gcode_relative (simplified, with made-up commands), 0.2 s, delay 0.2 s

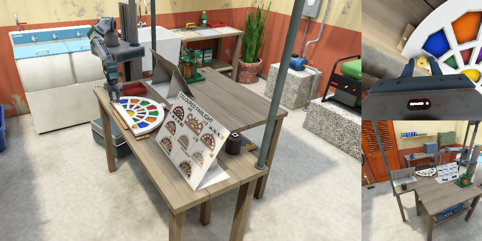R 442 583 51, 0 0 -100, -36 93 0, 40. Base. Camera 1294 1935 870, -63 -57 -53, -68 73 3

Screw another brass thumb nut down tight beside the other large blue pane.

G91 G1 X-0.6 Y0.5 Z-0.1 A0.2 B-0.4 C-25.0 S9.0
